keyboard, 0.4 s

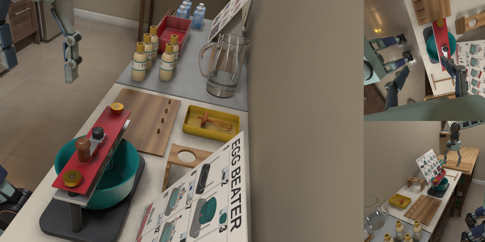R -205 262 463, 0 100 0, 98 0 -18, 100. Base. Camera 1380, 9 59 80, 99 -15 0

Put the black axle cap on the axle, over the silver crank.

esc
